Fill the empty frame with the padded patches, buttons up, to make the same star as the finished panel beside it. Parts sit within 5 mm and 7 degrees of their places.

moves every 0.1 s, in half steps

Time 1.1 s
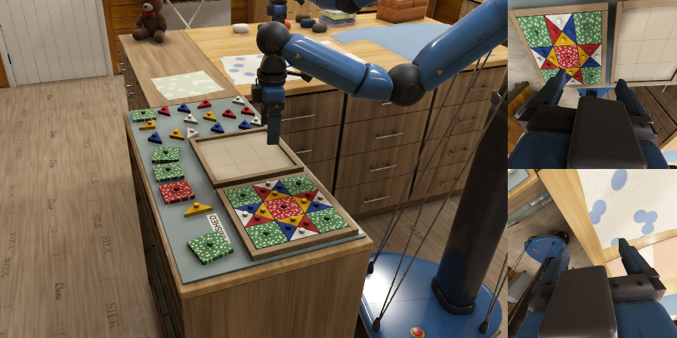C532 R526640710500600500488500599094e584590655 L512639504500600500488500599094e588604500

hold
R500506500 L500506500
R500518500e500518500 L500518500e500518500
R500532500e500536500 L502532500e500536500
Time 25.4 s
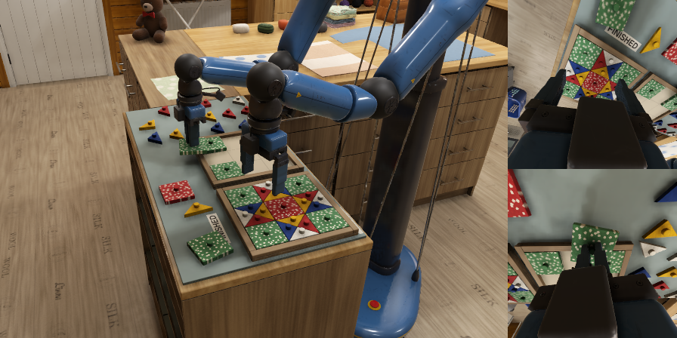C532 R458672549499600501448499586012e525627591 L507647463500600500437500578094e574612500

R626500485500488498500
R626502485500488498500
R624502484500488498500
R626502485500488498500
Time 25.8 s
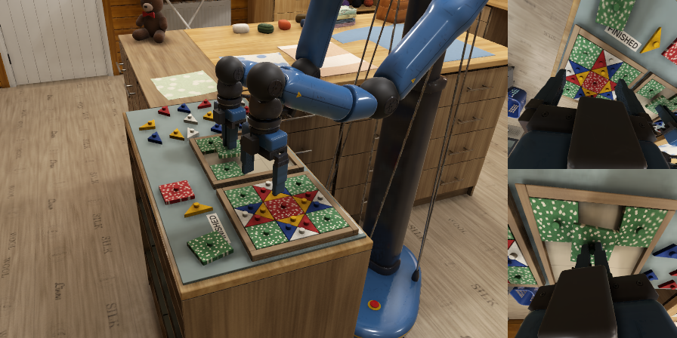C532 R489672545499600501440499580012e542635597 L507647463500600500437500578094e574612500

R626502485500488500500
R622502484500488500500
R616500485498490498500
R595500488498492498500
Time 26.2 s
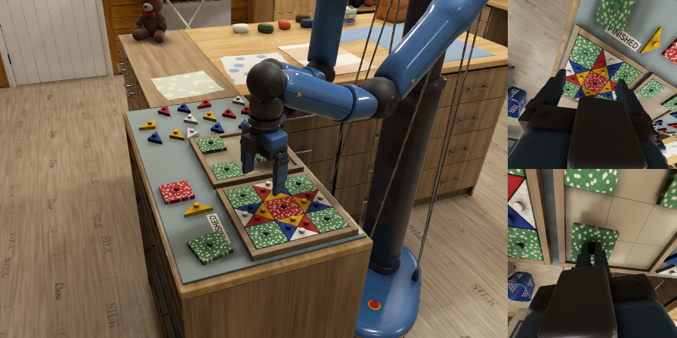C532 R515672542499600501434499575012e555638605 L507647463500600500437500578094e574612500

R562502492500494498500
R531502495
R512502498
R502500498
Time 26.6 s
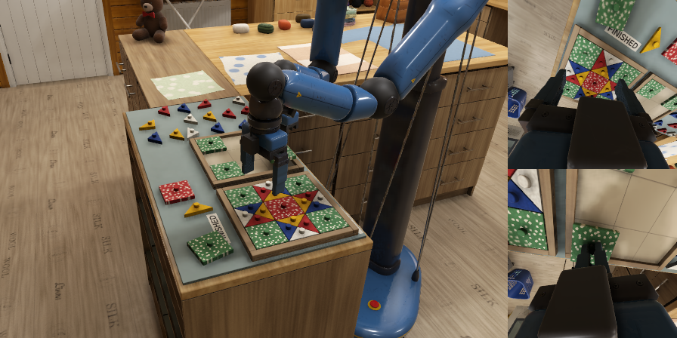C532 R521673541500600501432499574012e558638607 L507647463500600500437500578094e574612500

hold
hold
hold
R502512502
R501526504498498500500
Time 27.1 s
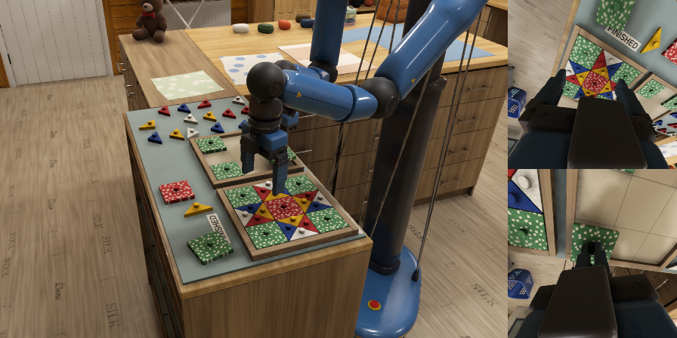C532 R521673541500600501432499574012e558638608 L507647463500600500437500578094e574612500

R502528502
R502520500
R504516499
R504512499
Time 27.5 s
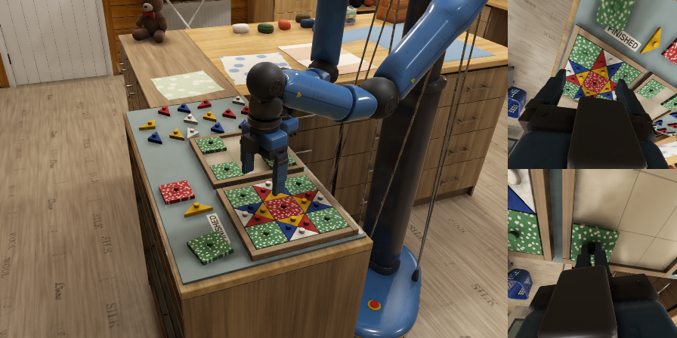C532 R522679541500600500432500573012e559638610 L507647463500600500437500578094e574612500

R502506498
R502504500
hold
hold
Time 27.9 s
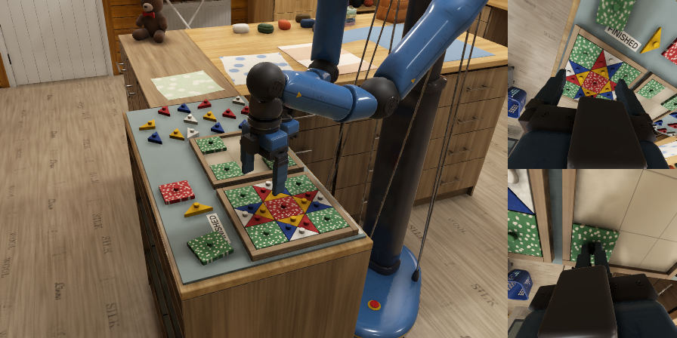C532 R522680541500600500432500573012e559638610 L507647463500600500437500578094e574612500

R502500500
hold
R502500500500500500511
hold
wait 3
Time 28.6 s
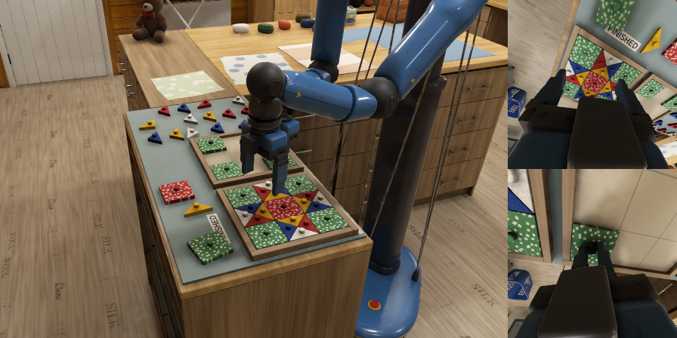C532 R522680541500600500432500573023e559638610 L507647463500600500437500578094e574612500

hold
R500498500
R498486500
R498472502
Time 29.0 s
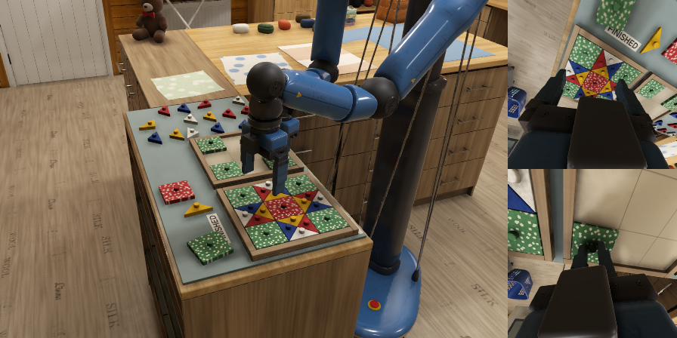C532 R522679541500600500432500573023e559638610 L507647463500600500437500578094e574612500

R493470505
R482474513
R455482529500498500500
R432492545
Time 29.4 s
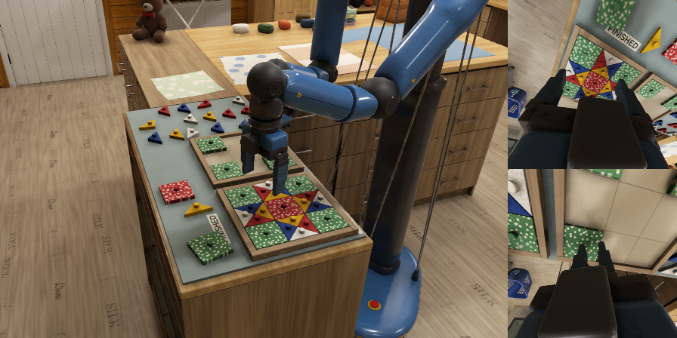C532 R515673546500600500431500573023e558638609 L507647463500600500437500578094e574612500

R411496556
R402498563500498500500
R398500566
R398502566
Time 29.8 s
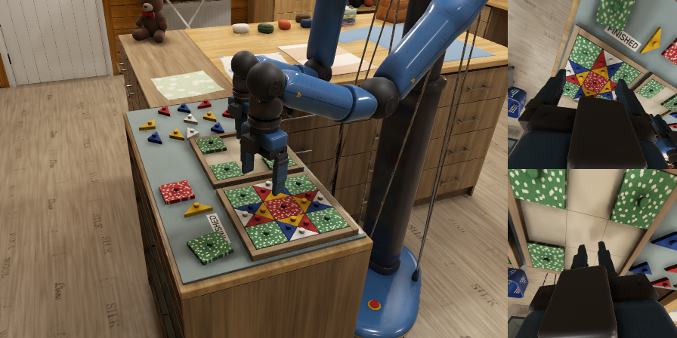C532 R493673560501600499431501572023e554638608 L507647463500600500437500578094e574612500

R398500566502498502500
R398500566
R398502566
R398502566502498502500
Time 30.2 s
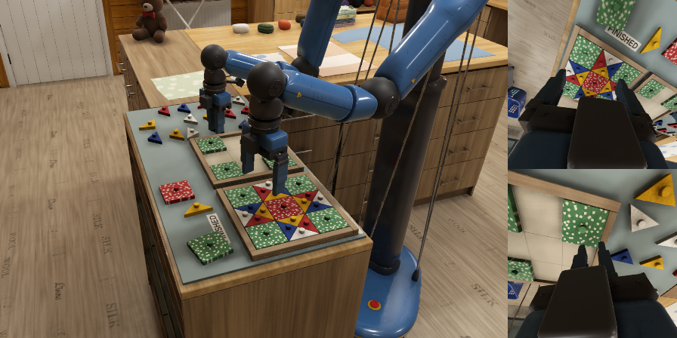C532 R471673574501600499430501571023e543636606 L507647463500600500437500578094e574612500

R402500565
R411500558
R436500540500498500500
R464498522
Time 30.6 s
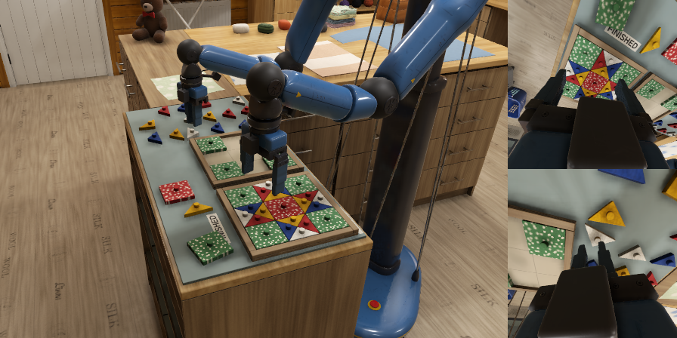C532 R454674585501600499429501570023e530632606 L507647463500600500437500578094e574612500

R484498510
hold
hold
R500500500
hold
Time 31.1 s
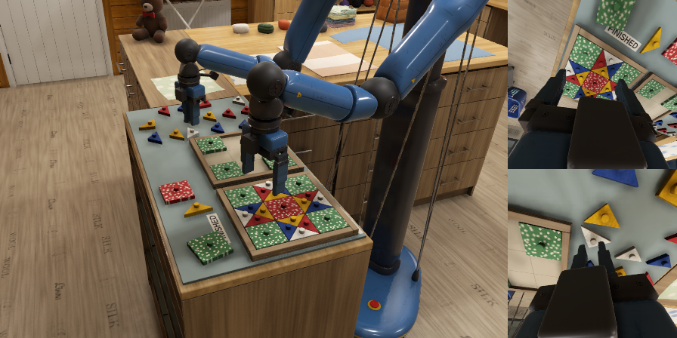C532 R453673586500600500429500570023e528632606 L507647463500600500437500578094e574612500

hold
R500516502
R500530502
R502532502
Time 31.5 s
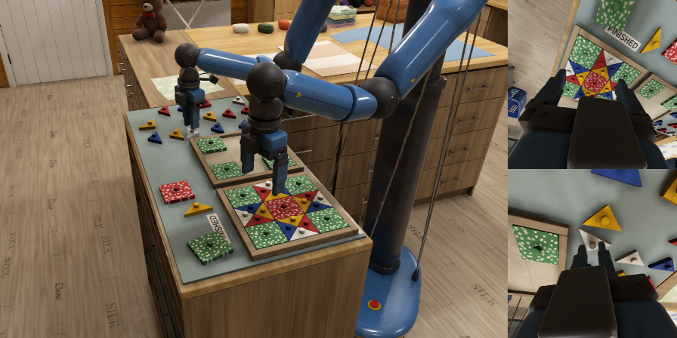C532 R453678586500600500429501570023e529632606 L507647463500600500437500578094e574612500

R502528502502502502500
R500520502
R500512500500500500500
hold
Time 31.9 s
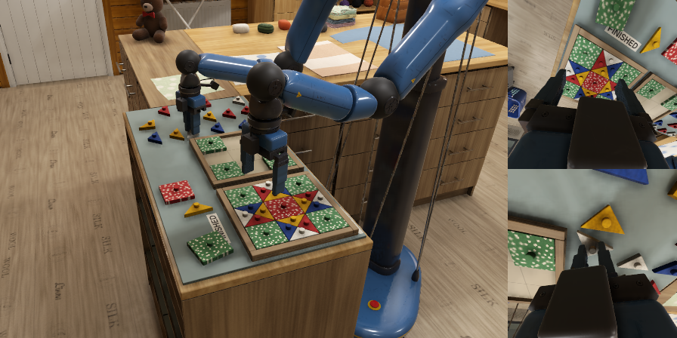C532 R453682586500600500429500571023e530632606 L507647463500600500437500578094e574612500

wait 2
R500498500500500500477
hold
R500500500
hold
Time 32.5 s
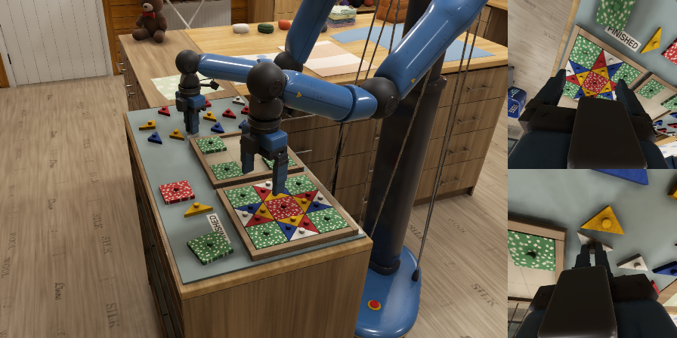C532 R453682586500600500429500571013e530632606 L507647463500600500437500578094e574612500

hold
hold
R500490500
R502472500
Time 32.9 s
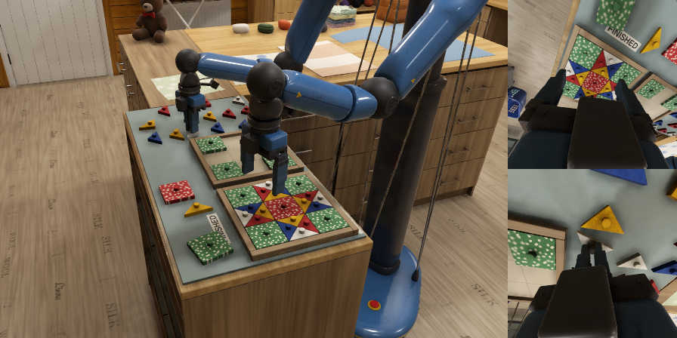C532 R453680586500600500429500571012e530632606 L507647463500600500437500578094e574612500

R505462497
R506462487500498500500
R516470462500494500500
R532482430500488500500
